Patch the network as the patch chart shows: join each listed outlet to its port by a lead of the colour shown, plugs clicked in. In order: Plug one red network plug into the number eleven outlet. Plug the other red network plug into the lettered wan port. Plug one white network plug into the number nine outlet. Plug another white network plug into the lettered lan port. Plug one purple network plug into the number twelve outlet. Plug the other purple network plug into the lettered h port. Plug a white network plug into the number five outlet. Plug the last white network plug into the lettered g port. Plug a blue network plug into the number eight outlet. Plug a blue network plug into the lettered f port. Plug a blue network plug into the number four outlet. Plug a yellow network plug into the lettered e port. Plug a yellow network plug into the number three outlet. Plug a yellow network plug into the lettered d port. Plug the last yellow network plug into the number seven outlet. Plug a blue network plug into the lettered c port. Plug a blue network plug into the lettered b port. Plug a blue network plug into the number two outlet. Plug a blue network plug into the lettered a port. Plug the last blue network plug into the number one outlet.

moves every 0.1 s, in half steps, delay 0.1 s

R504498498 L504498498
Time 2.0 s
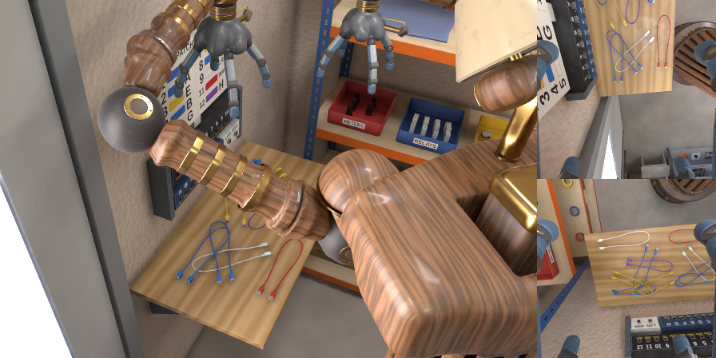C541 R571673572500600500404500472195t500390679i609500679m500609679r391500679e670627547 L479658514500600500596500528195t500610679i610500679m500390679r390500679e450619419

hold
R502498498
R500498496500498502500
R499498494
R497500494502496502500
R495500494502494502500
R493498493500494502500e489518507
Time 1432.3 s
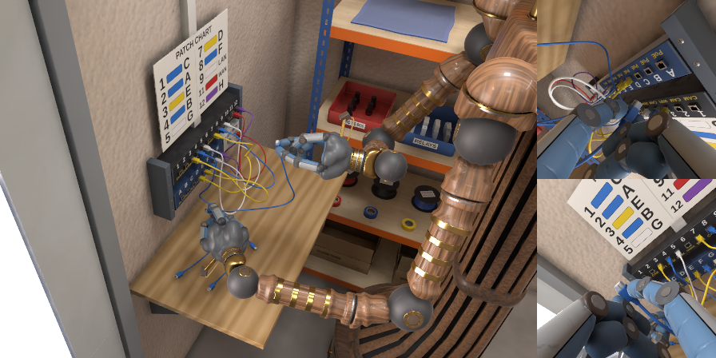C541 R520700510403503525503600499000t500521646i514501681m500476605r486501681e605747583 L471758506465506594407506465000t500479646i513502682m500525604r487503681e600753425

L465498537505496510500
L469498535505496508500
L474498528505498506500
L482498522
L491498515500498502500
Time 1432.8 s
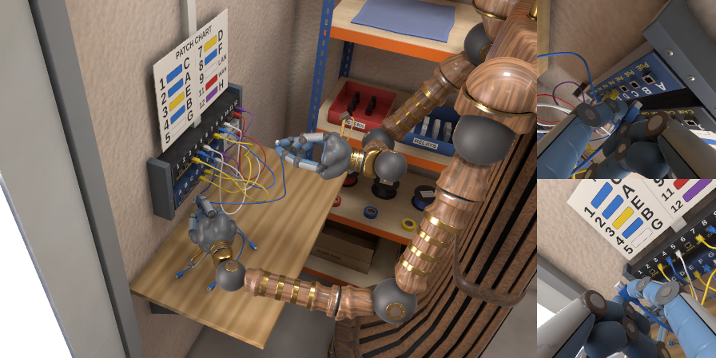C541 R520700510403503525503600499000t500521647i514501681m500475604r486501681e605747582 L462758514463499593407500464000t500479646i513502682m500525605r487503681e591752429

L497498508500498502500
hold
hold
hold
L505498506
L505498512
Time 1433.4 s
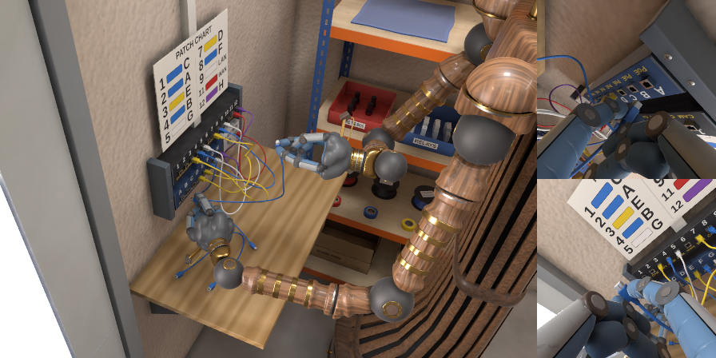C541 R520700510403503525503600499000t500521647i514501681m500476605r486501681e605747583 L461758515463499593407500463000t500479646i513502682m500525604r487503681e589752430

L506498518
L506498524
L509498529
L509498529
L508498527
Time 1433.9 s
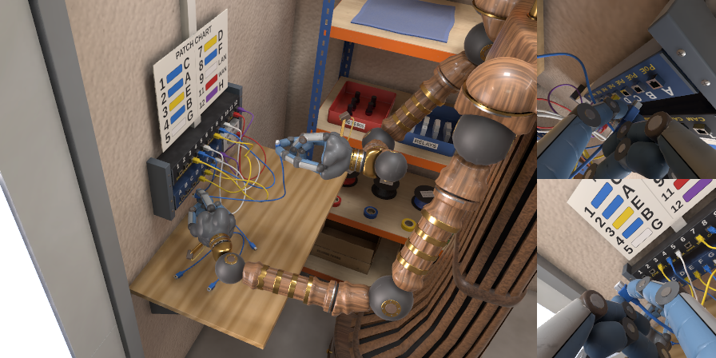C541 R520700510403503525503600499000t500521647i514501681m500475604r486501681e605747583 L462758521463499593407500463000t500479646i513502682m500524605r487503681e590753432

L508498527
L508498525
L508498523
L510498521
L510498517
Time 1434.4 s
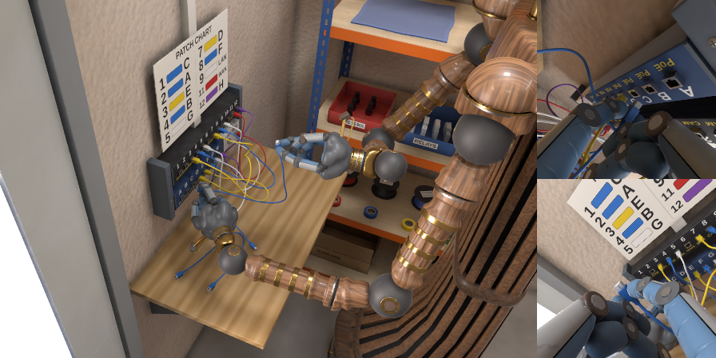C541 R520700510403503525503600499000t500521647i514501681m500476605r486501681e605747582 L463758528463499593407500463000t500479646i513502682m500525604r487503681e590754434

L507500511
L505500510
hold
hold
hold
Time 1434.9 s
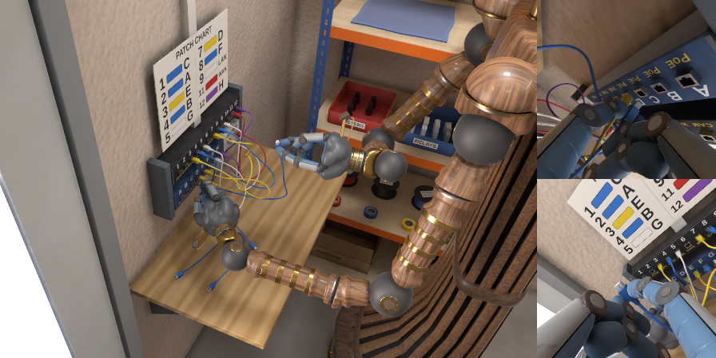C541 R520700510403503525503600499000t500521647i514501681m500475604r486501681e605747582 L464759531463499593407500463000t500479646i513502682m500524605r487503681e590754435

hold
L504498502500494500500
L506498501500488500500
L508498503500482500500
L508498503500474500500
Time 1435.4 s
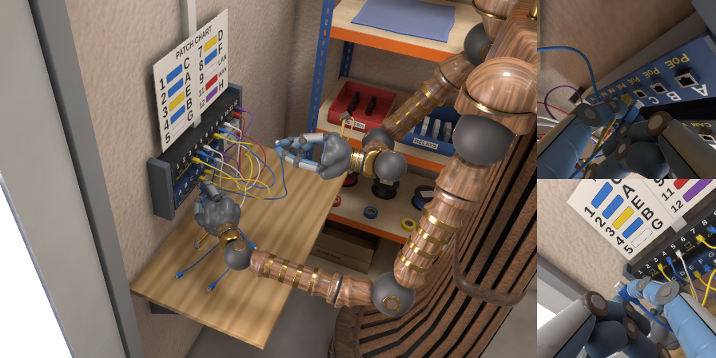C541 R520700510403503525503600499000t500521646i514501681m500476605r486501681e605747582 L464759530460499592408500460000t500479646i513502682m500525604r487503681e594756437

L508498503500470500500
L508496503500470500500
L508496503500476500500e559522595
L504496504500482500500e545514598
L502496504500486502500
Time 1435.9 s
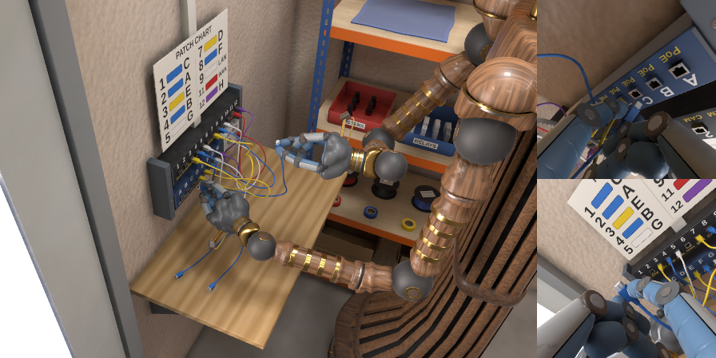C541 R520700510403503525503600499000t500521647i514501681m500475604r486501681e605747582 L465759530437499578422500437000t500479646i513502682m500524605r487503681e612763456

L504496504500488502500e528500616
L506498501500486500500
L508500503500486498500
L508500503500490498500
hold
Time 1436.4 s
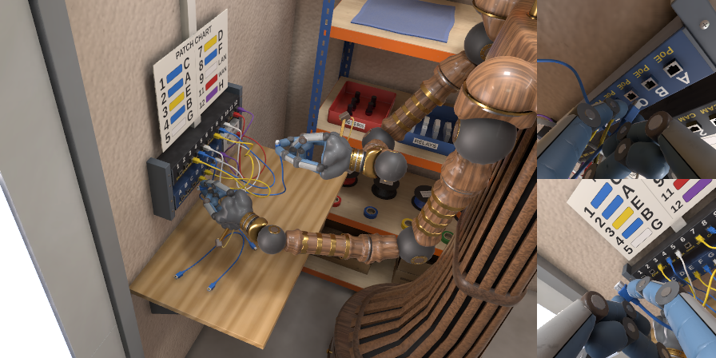C541 R520700511403503525503600499000t500521647i514501681m500476605r486501681e605747582 L464759530427499569431500427000t500479646i513502682m500525604r487503681e620763486

hold
hold
hold
hold
R504498502 L502496502500506502500e485508449
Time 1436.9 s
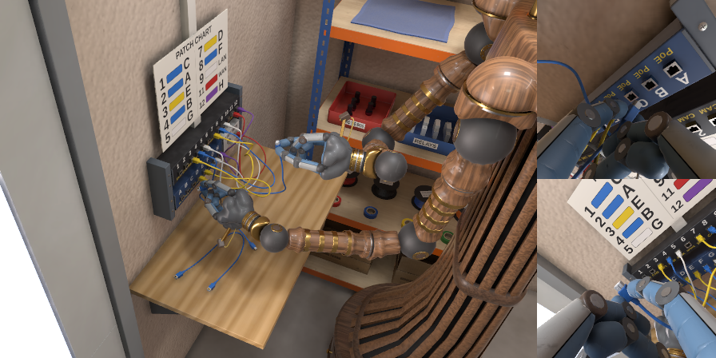C541 R520700510403503525503600499000t500521647i514501681m500475604r486501681e605747582 L464759530426499567433500426000t500479646i513502682m500524605r487503681e621762488

L500498498500512502500e473512404
L499500494500516500500
L502500496500518500500
L501500494500516500500e455492379
L500500496500518500500
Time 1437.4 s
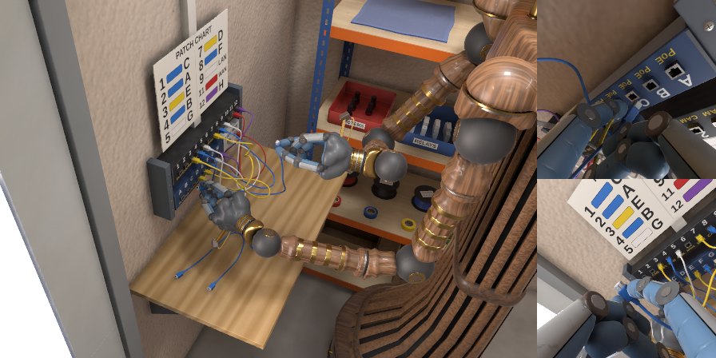C541 R520700510403503525503600499000t500521647i514501681m500476605r486501681e605747582 L464759530434499575425500434000t500479646i513502682m500525604r487503681e614764464

L498498498500526502500e431478406
L493498493498532502500
L489498493500534500500
L487496493500532500500
L492496497500524500500
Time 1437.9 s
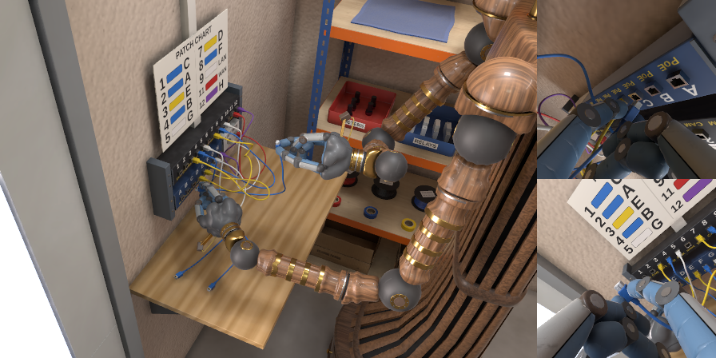C541 R520700510403503525503600499000t500521647i514501681m500475604r486501681e605747582 L463759529452499588412499452000t500479646i513501682m500525605r487503681e595757440

L496494500500516500500
L500496502
hold
hold
hold
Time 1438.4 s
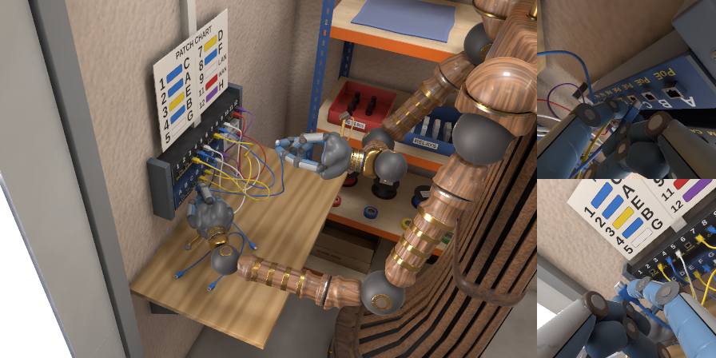C541 R520700510403503525503600499000t500521647i514501681m500476605r486501681e605747582 L461759528467499594406500467000t500479646i513501682m500525604r487503681e585752434

L500498502
L496498502
L496498502
L496498502
L496496500
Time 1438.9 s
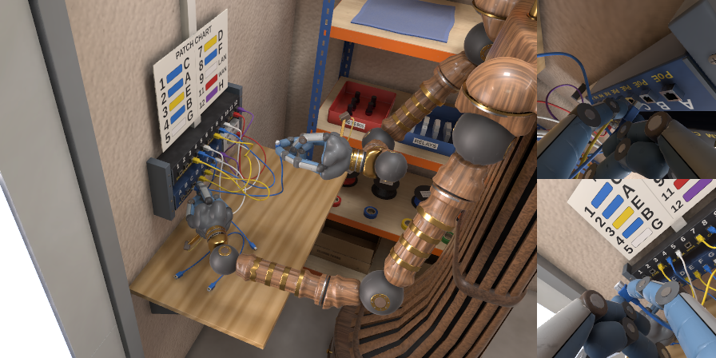C541 R520700510403503525503600499000t500521647i514501681m500475604r486501681e605747582 L460759528467499594406500467000t500479646i513501682m500525605r487503681e584751434

L496496500
L498498500
L500498498
L502498496
L502496496
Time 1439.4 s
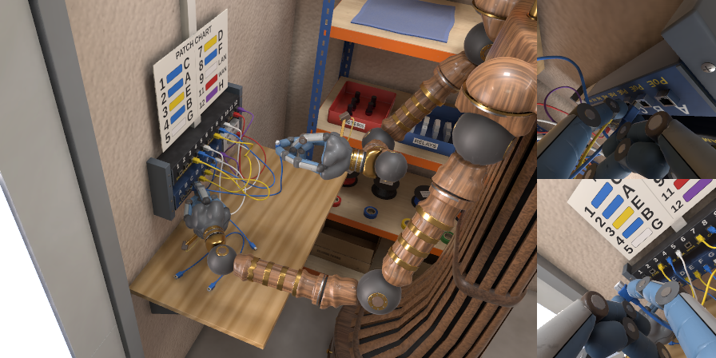C541 R520700510403503525503600499000t500521647i514501681m500476605r486501681e605747582 L458759528467499594406500467000t500479646i513501682m500525604r487503681e582750434

L502496496
L504498498
L508498499
L512496499
L512496499
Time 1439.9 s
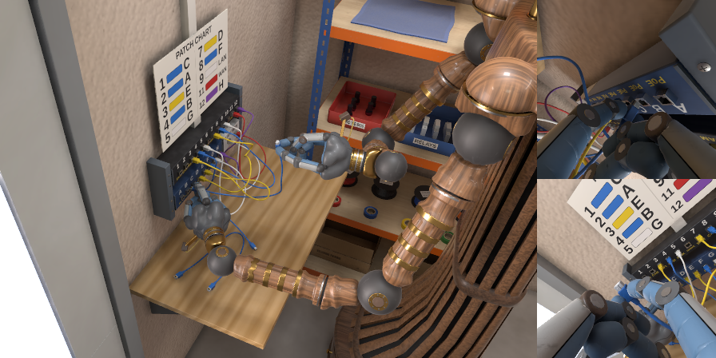C541 R520700510403503525503600499000t500521647i514501681m500475604r486501681e605747582 L459759527467499594406500467000t500479646i513501682m500524605r487503681e583751434

L510498499
hold
hold
hold
L504498502
hold
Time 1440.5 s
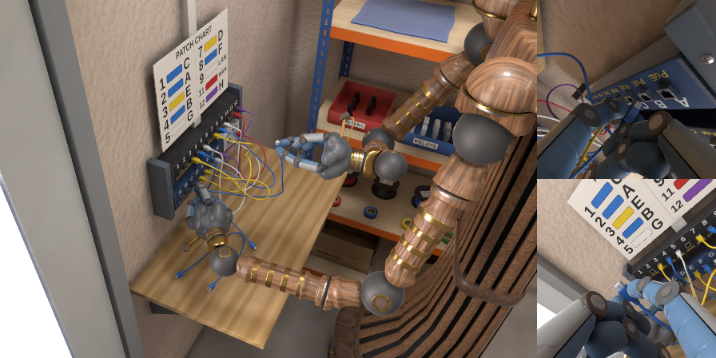C541 R520700510403503525503600499000t500521647i514501681m500476604r486501681e605747582 L460759527467499594406500467000t500479646i513501682m500525604r487503681e584751434

L506498501
hold
hold
hold
hold
L500498504
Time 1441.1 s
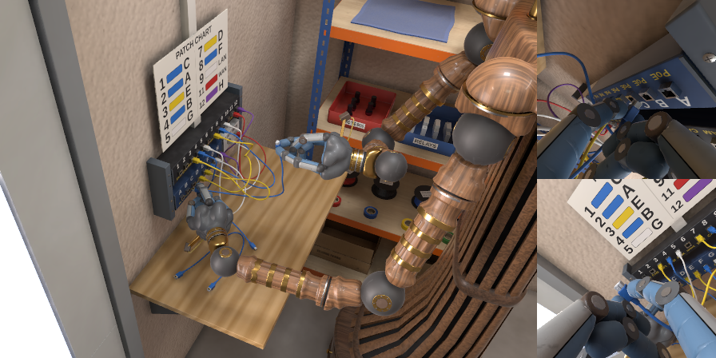C541 R520700510403503525503600499000t500521646i514501681m500476605r486501681e605747582 L460759527467499594406500467000t500479646i513501682m500525605r487503681e585752434

L496498504
L494498505
L494498505
L496496502
L498496498
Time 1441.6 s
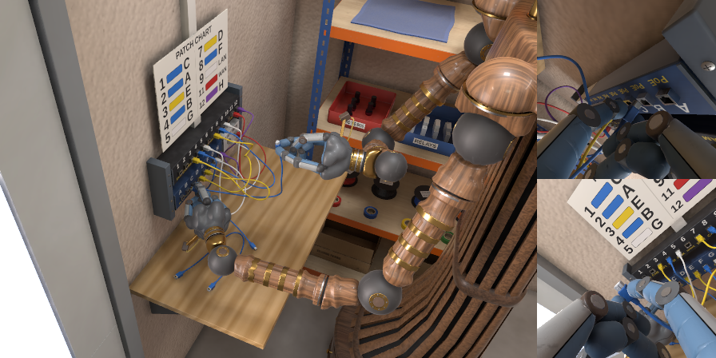C541 R520700510403503525503600499000t500521647i514501681m500476604r486501681e605747582 L459759528467499594406500467000t500479646i513501682m500525604r487503681e583751434

L500496496
L499498494
hold
L500498496
hold
